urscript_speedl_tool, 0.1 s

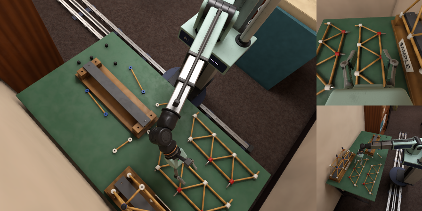R 241 892 56, 60 55 -58, -69 0 -72, 66. Base. Camera 1012, 12 92 38, 99 -12 0

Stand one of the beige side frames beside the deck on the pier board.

speedl(in_tool([0.000, 0.000, 0.000, 0.00, 0.00, 0.00]), a=5)
rq_move(79)
set_base([-0.003, 0.042, 0.00])
